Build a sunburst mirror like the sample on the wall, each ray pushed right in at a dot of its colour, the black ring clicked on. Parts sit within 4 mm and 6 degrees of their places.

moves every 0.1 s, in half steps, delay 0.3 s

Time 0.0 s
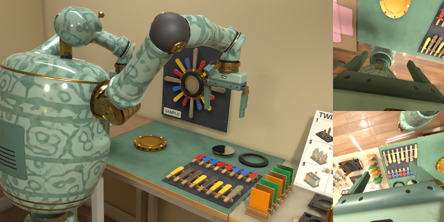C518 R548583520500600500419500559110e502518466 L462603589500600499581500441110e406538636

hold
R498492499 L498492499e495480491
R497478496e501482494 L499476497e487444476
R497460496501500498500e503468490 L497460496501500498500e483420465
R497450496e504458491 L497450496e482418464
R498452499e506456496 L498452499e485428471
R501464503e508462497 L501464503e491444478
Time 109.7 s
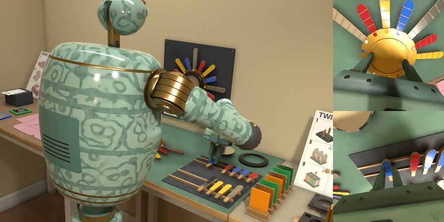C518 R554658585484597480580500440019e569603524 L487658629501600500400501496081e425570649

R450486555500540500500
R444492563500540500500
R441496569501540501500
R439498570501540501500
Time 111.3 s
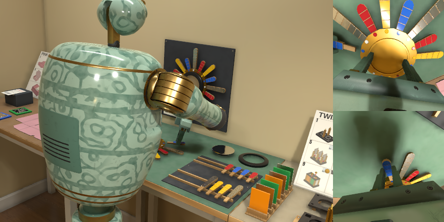C518 R519658628474597501494500400019e546600556 L487658629501600500400501497081e425570649

hold
hold
R500498500
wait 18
R497510497
R493520495
R492518497
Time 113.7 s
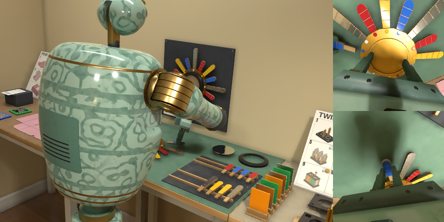C518 R519658628475597502494500400019e546600556 L487658629501600500400501497081e424570649

R492506500
R489500502
R484498501
R479498500
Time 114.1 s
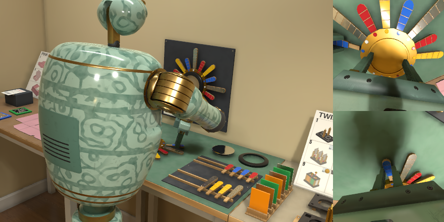C518 R518661627475597502494500400019e545601555 L487658629501600500400501497081e424570649

R473498500
R472500501
R476500500
R484500501
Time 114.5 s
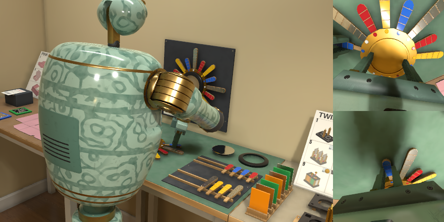C518 R514661628475597502494500400019e544602556 L487658629501600500400501497081e424570649

R492498500
R496498498
R496500498500500500510
R497500500500500503505
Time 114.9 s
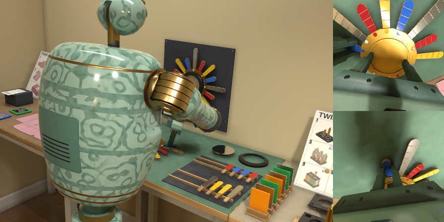C518 R510661628475597502494500400019e542602557 L487658629501600500400501497081e424570649

hold
hold
R501496499
R501484499
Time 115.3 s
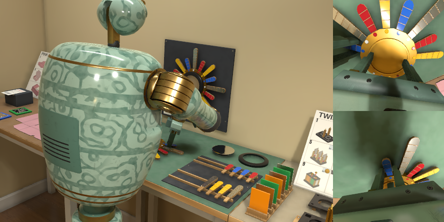C518 R509661628474597502494500400024e541602557 L487658629501600500400501497081e424570649

R505470493
R511464474500492500500
R520466453500482500500
R530474428500474500500 L500500500500506503500
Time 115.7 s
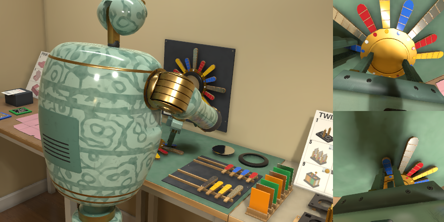C518 R510659628474597502494500400024e542602557 L487658629501600500400501497081e424570649

R535484410500472500500 L500500500500512503500
R540494397500470500500 L500500497500516503500
R540498395497470500500 L499500496500516503500
R540500392497470500500 L497500497500518503500
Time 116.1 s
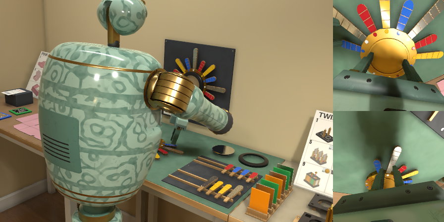C518 R514653617474597499507501400024e551601551 L487658629501600499400501499081e424570649

R540500392499470501500 L497500500500518503500
R542500390499470501500e543502410 L496500498500520503500
R543500392499470499500e538498410 L497500497500520503500
R541500393499470499500e535492410 L499500499501518501500
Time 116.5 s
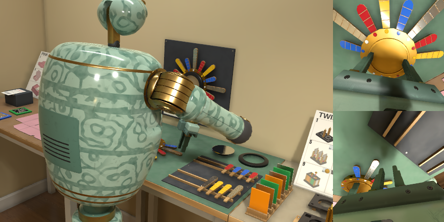C518 R522652595475597494527501404024e564602535 L487658629501600499401501511081e424571649

R541500393499470501500 L499500499501518501500
R541500393499470501500 L497500500501518501500
R540500392497470500500 L497500500501516501500
R541500393499470499500 L497500500501514501500
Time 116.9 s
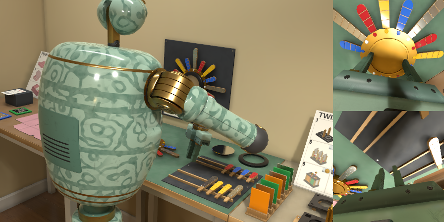C518 R531652573477597489547501412024e572602515 L487658628501600499403501523081e424571649

R543502395499472499500 L499500501501512501500
R538504402499472501500 L499498501501508501500
R535508413499472501500 L499498499501504501490
R528510432499474499500 L499498499501502501490
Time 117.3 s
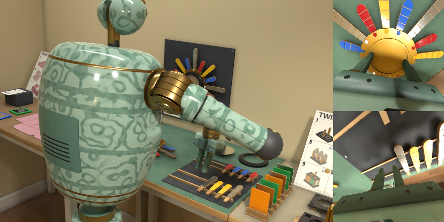C518 R539652551480597485564501424024e577597495 L487658628501600499406501533081e424572649

R520508450499480499500 L499498499501502501490
R511504474500488500500 L500498500501500501497
hold
R499500499 L500498500
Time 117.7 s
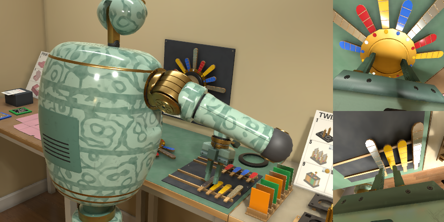C518 R546654534483597481578501437024e577591478 L487658628500600499406500535071e424572649

hold
hold
L500498500
hold
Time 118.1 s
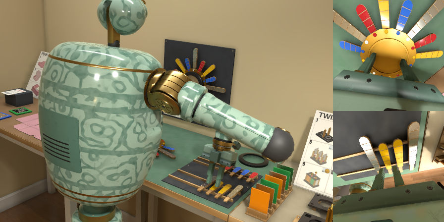C518 R547654532484597480580501440024e577589475 L487658628500600500406500535068e424571649

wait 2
R501510499499498499500 L499498499500484500500
R503520500 L499498499500464500500
R503522500 L500500500500440500500
R503518503 L500500500500420500500
R505512509500500500500 L500498500501406499500
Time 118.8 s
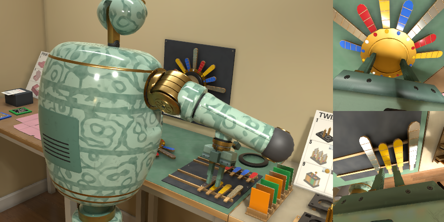C518 R547655532484597480580501440024e576589475 L487658628500600500405500531068e424571649

R508504512 L500498500501398499500
R505500509 L499500499501396499500e508484500
R503500503500500500476 L499500499500394500500
L499498499500394500500
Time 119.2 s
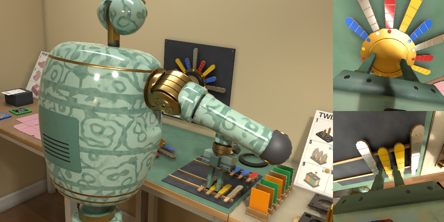C518 R547659533484597479580500440024e576592476 L487658628500600500402500478068e425570649

R500498500 L500498500500396500500
L500500500501396499500
L500500500501394499500
L499500499500394500500
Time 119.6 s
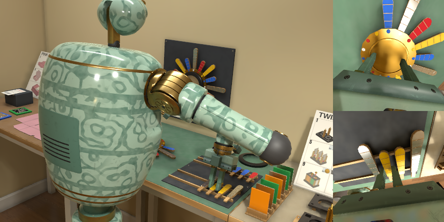C518 R548660534484596479580500441018e576592477 L487658628500600499444499417068e426567649

R499496499 L499498499500394500500
R499484499 L500498500501394499500e511480498
R498472504500502500500 L500498500501396499500
R493470522500510500500 L500498500500402500500
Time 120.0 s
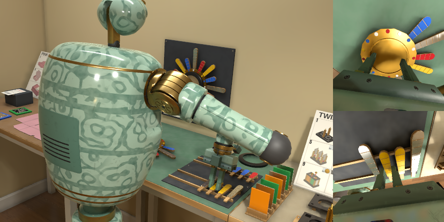C518 R548659534484596479580500440017e576592477 L487658628500600499517500401068e428565648

R483474544500518500500 L500500500500410500504
R476482569500524500500 L499500499500424500500
R470490586500528500500 L499500499501442499504e491510502
R466496597500528500500 L500498500500466500500
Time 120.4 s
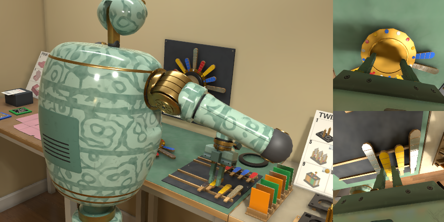C518 R548655536484597480579500438017e577591478 L487658628500600500579500439068e430562648

R465498601500528500500 L499500501500488500500
R465498601501530501500 L500502500
R466498600503530500500 L499504499500502500503
R466498600501528499500e473520586
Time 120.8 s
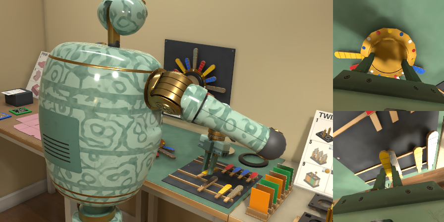C518 R542653553480596482566500425017e577596494 L487658628500600500598500478076e429562648

R466498603501528499500
R466500603503530500500 L500502500500500500500
R466500603503530500500 L500502500500500500503
R467500602503530500500
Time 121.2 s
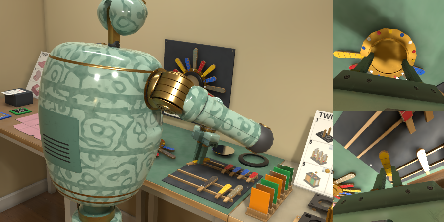C518 R536652574477596486549499413017e574600514 L487658629500600500598500478079e429563648

R467500602501530499500 L500502500500500500508
R467500602501530499500
R467500602503528500500
R471512593503528500500
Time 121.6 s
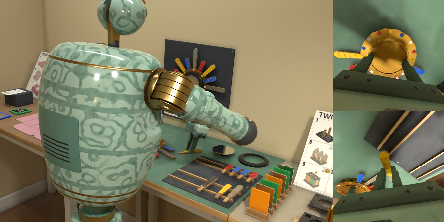C518 R529652596475596492529499404017e566601532 L487658629500600500598500478080e429563648

R475522584503528500500
R479526567503526500500
R485524549501522499500
R493516525501512499500
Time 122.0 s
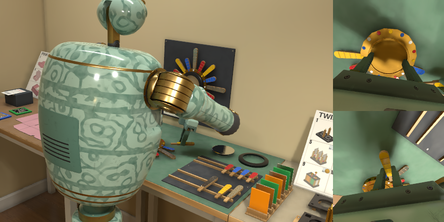C518 R522653617474597497509499400017e554600548 L487658629500600500598500478080e429563648

hold
hold
hold
hold
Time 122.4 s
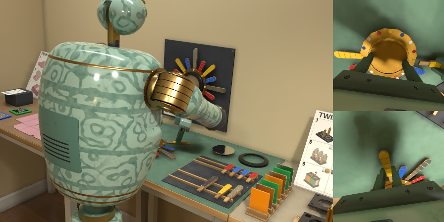C518 R519658627474597501494499400017e545600556 L487658629500600500598500478080e429563648

hold
hold
hold
hold
hold
R500500500
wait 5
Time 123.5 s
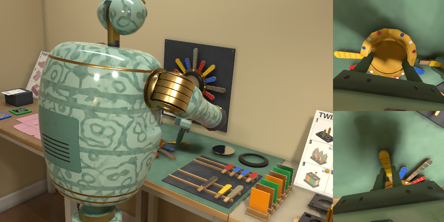C518 R519658627474597501494500400017e546600556 L487658629500600500598500478080e429563648

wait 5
R497510500
R496520501
R494518500
R494506500
R490500501
R484500501
R479500500
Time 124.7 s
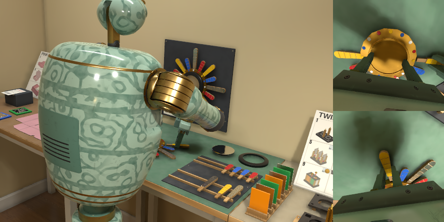C518 R518661628474597501494500400017e544601556 L487658629500600500598500478080e429563648

R473498500
R472500501
R476500500
R484500501
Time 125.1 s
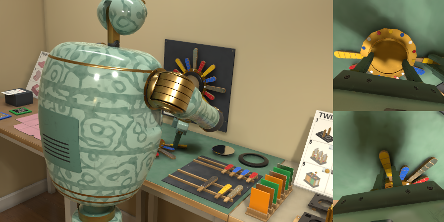C518 R515661628475597501494500400017e543601556 L487658629500600500598500478080e429563648

R490498501
R494500500
R497500500500500500510
R497500500500500500506
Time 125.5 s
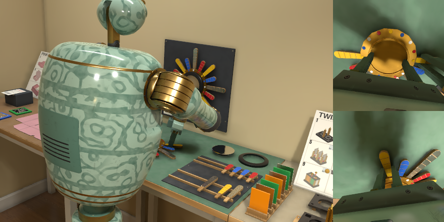C518 R510661628474597501494500400017e541602557 L487658629500600500598500478080e429563648

hold
hold
R501496499
R501484499
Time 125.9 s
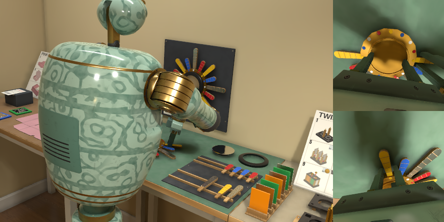C518 R510661628475597501494500400026e541602557 L487658629500600500598500478080e429563648

R506470497500498500500
R521464481500488500500
R539464463500478500500 L500500500
R555474445500470500500 L500500500500504500500
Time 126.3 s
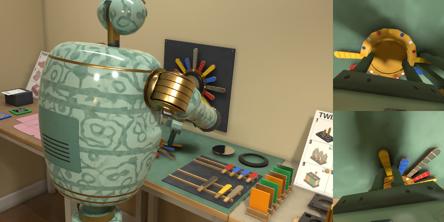C518 R510660628475597501494500400023e541601557 L487658629500600500598500478080e429563648

R569484433500464500500 L500500500500508500500
R577492424499462501500 L500500500500512500500
R581496420499464501500 L500500500500514500500
R581500420499464501500 L499500499500516500500
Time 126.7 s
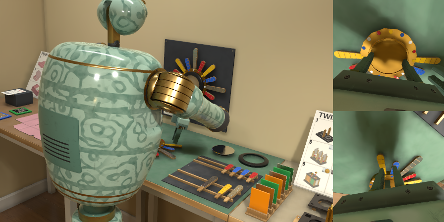C518 R517653621475597498508500400023e550600552 L487658629500600500597500478080e429563648

R581500420500462500500 L499500499500516500500
R581500420500462500500 L500500500500516500500
R582500418499462499500 L500500500500514500500
R582500418497464500500 L499500499500514500500
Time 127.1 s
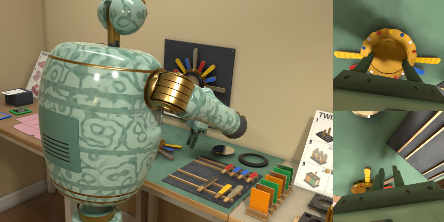C518 R533652605476597492533500406023e562600539 L487658629500600500595500470080e429563648

R580502421499464501500 L499500499500514500500
R575506428499464501500 L500500500500516500500
R569508433499464499500e516502446 L500500500500516500500
R553508448499468499500 L500500500500514500500
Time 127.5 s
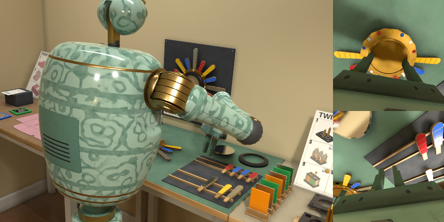C518 R550652588479597486557500418023e571599524 L487658629500600500592500461080e429563648

R537508464500474500500 L499500499500514500500
R521504481500486500500 L499500499500514500500
L499500499500514500500
L500500500500512500500
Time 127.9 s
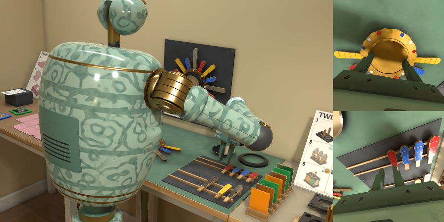C518 R564654575483597481576501435023e575599513 L487658629500600500588500452080e428564648

L500500500500510500500
R499500499
L499500499500504500500
hold
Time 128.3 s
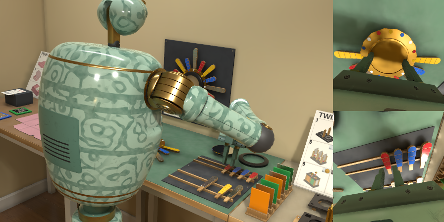C518 R566654572484597480580501439023e575599511 L487658629500600500583500444080e428564648

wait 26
R499508501500498500500
R499518501499496499500
R501522501
R501518501
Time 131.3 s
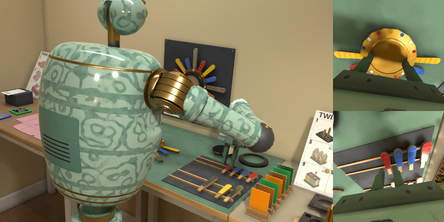C518 R566655572484597480580501439023e575599511 L487658629500600500582500443080e428564648

R505512506
R508506512
hold
R501498504
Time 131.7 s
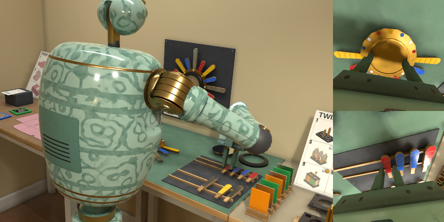C518 R567659573485596479581500441023e574601512 L487658629500600500582500443080e428564648

hold
R500498500500500500477
hold
hold
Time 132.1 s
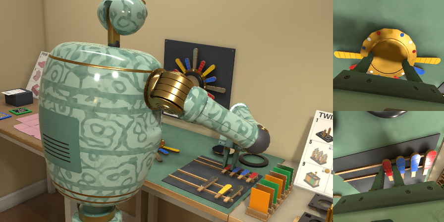C518 R568659574484596479581500441023e573602514 L487658629500600500582500443080e428564648

hold
R499490499
R499476499
R491468508500506500500
R476472524500518500500
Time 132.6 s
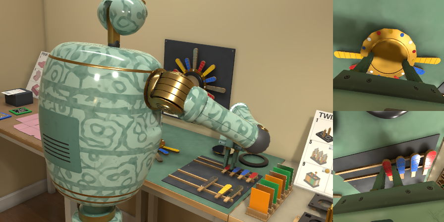C518 R568659574484596479581500441019e573601514 L487658629500600500582500443080e428564648

R456478544500528500500
R444486558500534500500
R434492567501536501500
R429496571501536501500
